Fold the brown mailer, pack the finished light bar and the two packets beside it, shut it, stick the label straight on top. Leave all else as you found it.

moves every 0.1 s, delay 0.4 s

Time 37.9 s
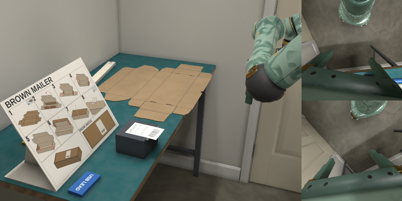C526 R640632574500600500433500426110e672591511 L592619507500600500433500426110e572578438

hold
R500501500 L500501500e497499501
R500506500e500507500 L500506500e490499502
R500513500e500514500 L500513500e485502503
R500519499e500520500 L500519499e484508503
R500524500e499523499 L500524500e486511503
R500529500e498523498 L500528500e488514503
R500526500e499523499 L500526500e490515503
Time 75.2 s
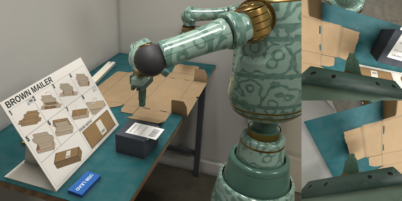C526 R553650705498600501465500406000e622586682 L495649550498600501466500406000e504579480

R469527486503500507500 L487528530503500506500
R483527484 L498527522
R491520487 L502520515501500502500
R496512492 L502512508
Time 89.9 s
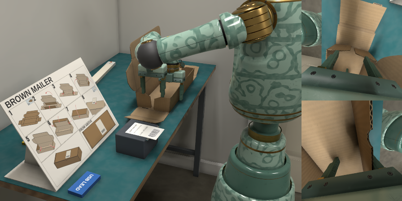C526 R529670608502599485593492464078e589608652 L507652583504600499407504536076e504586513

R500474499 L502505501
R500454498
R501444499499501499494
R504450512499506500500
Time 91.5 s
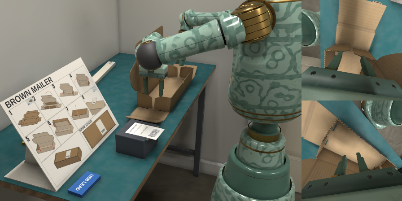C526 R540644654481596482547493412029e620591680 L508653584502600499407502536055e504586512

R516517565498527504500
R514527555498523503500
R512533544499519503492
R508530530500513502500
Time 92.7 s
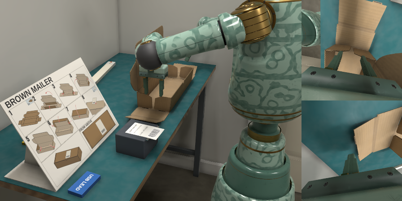C526 R554661714460592501465486407000e637589681 L508653584502600499407502536055e504586513

R486518497499499504500 L502507498500500500493
R484508489494500507500
R487488482488501509513
R491474479482501511500
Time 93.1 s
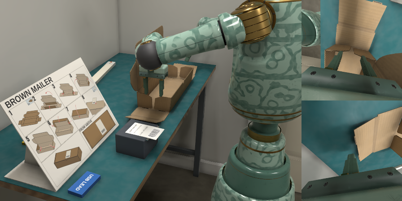C526 R554661714460592501465486407000e637589681 L508653584502600499407502536055e504586513

R489471472477501513536
R488473470478501513500
R487478467481502512530
R487487464485501509500
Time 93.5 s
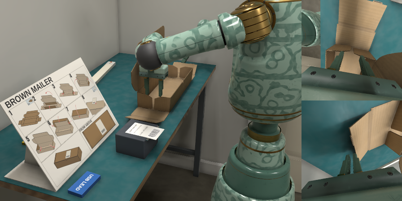C526 R549661710450586492466472410012e635592680 L508653584501600499407502536049e504586513

R486494462488501506507
R486499461491500504500
R486501463493500503496
R488500467494499502500
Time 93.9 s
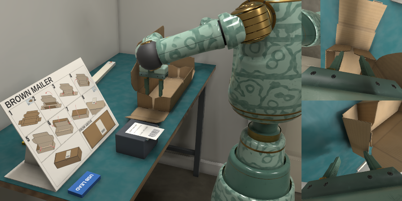C526 R543651695436570469472440425072e639593679 L508653584502600499407502536048e504587512

R489497471496499502491
R490499474501499500500
R491504476507500497494
R494509482515500493500
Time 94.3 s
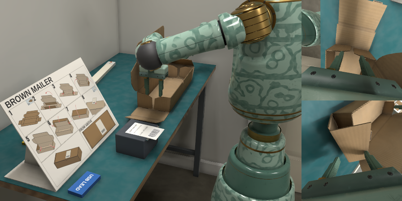C526 R537650680432563462475431432074e639596677 L508653584502600499407502536048e504587512

R496514487522500491496
R497515493526499490500
R498515495527499490493
R498517498527500490500
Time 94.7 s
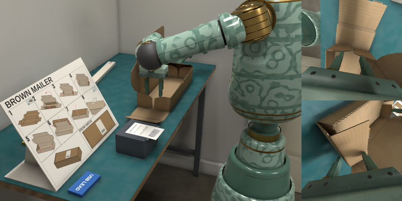C526 R534651672434566465473436428060e639597677 L508653584502600499407502536048e504587512

R498519498526500490490
R499521502521500492490
R500523502514500494480
R502518505
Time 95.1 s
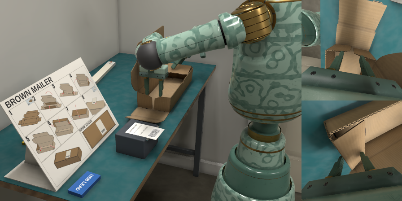C526 R534656670444583493467471410050e635595679 L508653584502600499407502536048e504586512

R502514501501500498490 L501507499
R503512504499500499486
R503511504499500499487
R502510503
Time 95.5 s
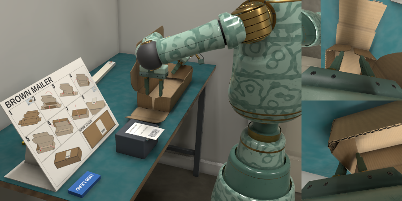C526 R534662672452586518465500406026e630600675 L508653584501600499407502536048e504586513

R501511501
R501513500499500499496
R501515500
R501517499
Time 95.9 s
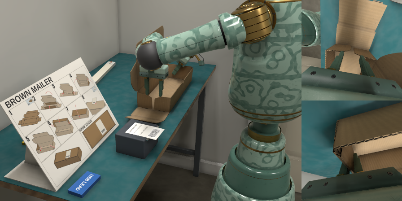C526 R535664674452586518466500406012e630601675 L508653584501600499407502536048e504587512

R501518499
hold
hold
hold
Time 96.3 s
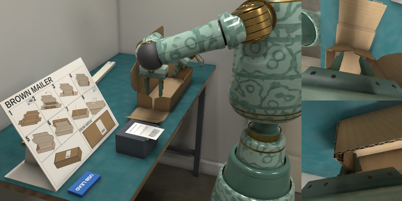C526 R535666674451585518466500406010e630601675 L508653584501600499407502536048e504587512

R501515500
R501517500
R502519500
R502520500
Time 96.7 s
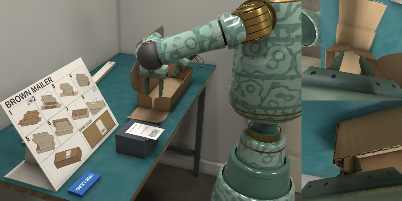C526 R535667674452586518466500406009e630602674 L508653584501600499407502536048e504587512

hold
R501518501
hold
hold
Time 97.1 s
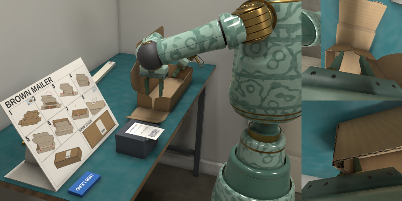C526 R535668674452586518466500406010e629602674 L508653583502600500407502536048e504587513

hold
R501510501501500500500 L501493501500498500500
R501505502503500500500e500500500 L500480500501495500492
R501504502 L494478491505484501500
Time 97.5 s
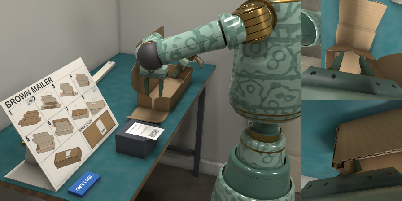C526 R535668674453587517466500406010e629602674 L508653583502600500407502536048e504587513

L489487478508473501491
L486497470510467501500
L485500469510465501492
L484501469510465501500
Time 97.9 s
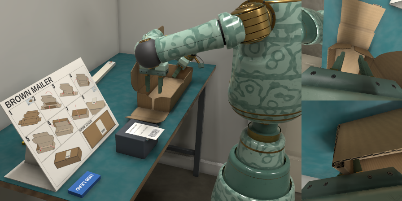C526 R535668674454587518466502406010e629602675 L508648583501600501405501531039e503584512

L484502468510465500492
L483502468509465501500
L484502468509466501493
L484504468510466501500
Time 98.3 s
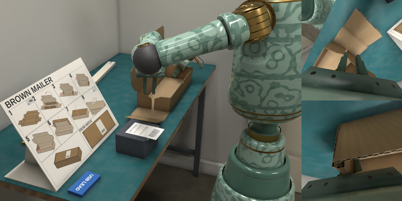C526 R535668674454587518466501406010e629601675 L501646570495599516403498477024e503583489

L483508468510466501500
L484517470509468501500
L486525473508471501491
L490526479506479501500
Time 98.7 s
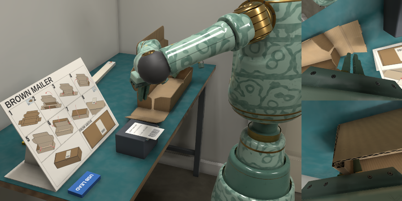C526 R535668674454587518466501406009e629601675 L495647558485596523422503438009e507583476

L494521486504487501500
L497513493502493500500
L498507497500496500500
L499503499
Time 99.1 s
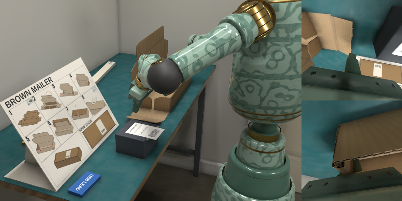C526 R535668674454587518466501406009e629601675 L489654546473593526456512411000e514584463

hold
hold
hold
L502511505502499502500
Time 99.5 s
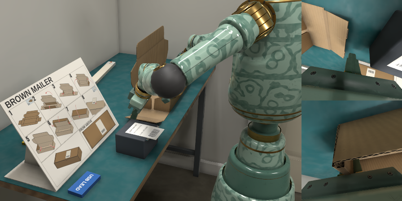C526 R535668674454587518466501406009e629601675 L488659543470592525465514407000e516587461

L503519511505498502500
L506506517511498501500
L508485522518498499517
L510472523523498496500
L513470528526499494535
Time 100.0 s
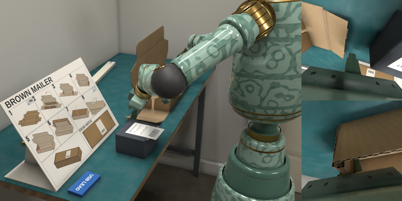C526 R535668674454587518466501406009e629601675 L488661543469591526465514407000e516588461

L513475530524499495500
L513481533521498496527
L514489535516498497500
L514496537512499497505e499519517
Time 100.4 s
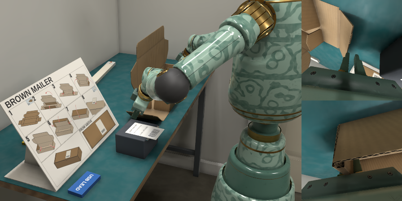C526 R535668674454587518466502406010e629601675 L490657551468584545468535412016e519589458

L513500536509500498500
L513501534507500498495
L512499530505500498500
L511497527503500499492
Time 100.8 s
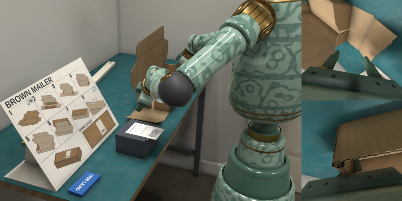C526 R535668674454587518466502406010e629601675 L495649564472569566473561425073e521592458

L509500524498500501500
L508504522492500503494
L506509517484500506500
L504513511477500509496
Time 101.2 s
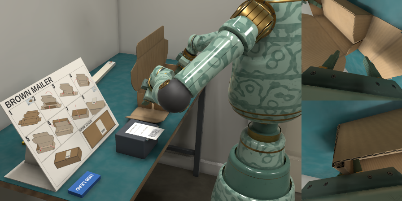C526 R535668674454587518466502406010e629601675 L501649580474562574476570433065e521602469

L503515506474500510500e490504544
L502514503473500510494
L500515500473500510500
L499516499473500509484
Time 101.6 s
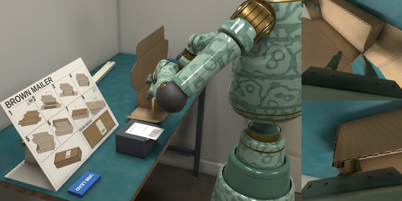C526 R535668674454587518466502406010e629601675 L504652588470571563472557423055e518607483

L498518496478500508500
L498518493485500506489
L498514492492500503500
L499508492497500500489
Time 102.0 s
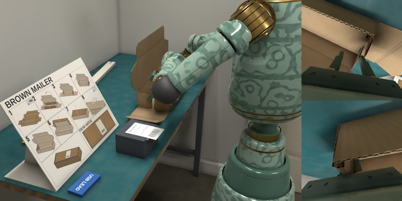C526 R535668674454587518466502406010e629601675 L504657589460584538467525409049e516608497

L499506492
L499506492500499499496e498498493
L500506494
L501507497
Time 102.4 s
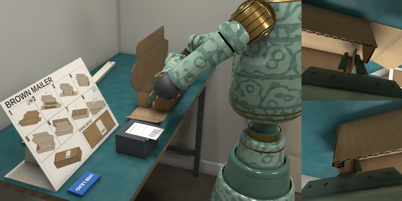C526 R535668674454587518466502406010e629601675 L503663587453586518465500406022e518610506

L502509499501500500500
L503511500
L501510500
L500508500
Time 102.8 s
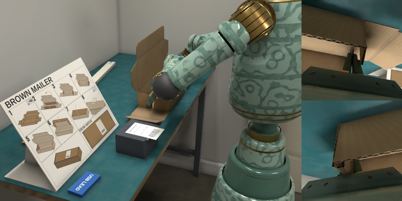C526 R535668674454587518466502406010e629601675 L502664585453587516466499406006e517609504

hold
hold
hold
L501500500501500500507
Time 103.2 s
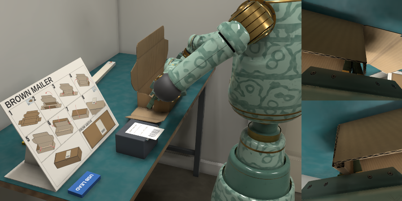C526 R535668674454587518466502406009e629601675 L503668585453587517466500406005e518610504

L501495501
L500483501
L499469501500500501500
L499458501e490488501
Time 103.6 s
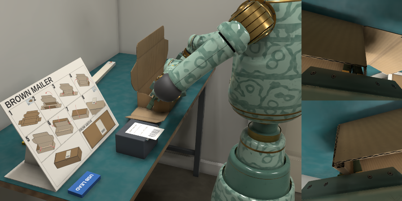C526 R535668674454587518466502406009e629601675 L503668585453587517466500406005e518610504

L499455498500500500495e489485500
L498465483e490487485
L496481467500499500495
L496501462
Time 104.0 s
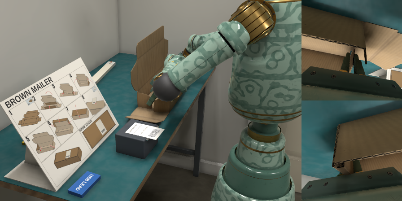C526 R535668674454587518466502406010e629601675 L503662585453587517466500406012e517609504

L497517467499500500500
L498532481
L500540495
L504532508
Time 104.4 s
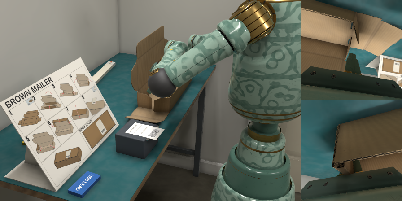C526 R535668674454587518466502406009e629601675 L502648578453586518466501406000e513604498

L507519517e505509518
L509508523e503507524
L509503526e503506526
L510501525
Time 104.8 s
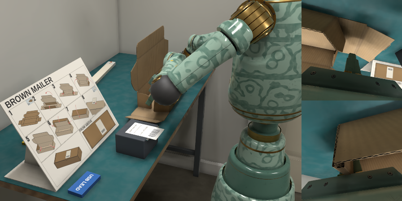C526 R535668674454587518466502406009e629601675 L501659570453587517466500406000e516606489

L508499520
L500496500
L491494477
L483492460500500499500
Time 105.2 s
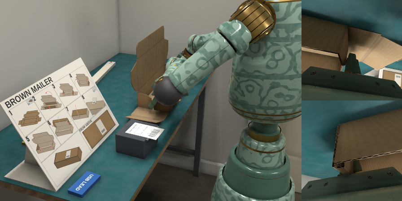C526 R535668674454587518466502406010e629601675 L505664579453587517466500406000e518610498

L479491453500500497500e489479452
L475489450500500495500e490472449
L473488449500500495500e494470448
L473488450500500495500e499470451
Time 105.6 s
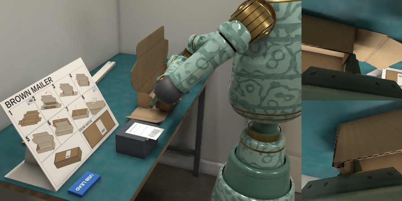C526 R535668674454587518466502406010e629601675 L505663579453587517466500406000e518610498

L476491455500500495500e502472458
L483503467499500496500
L490515481
L496523492500500499500
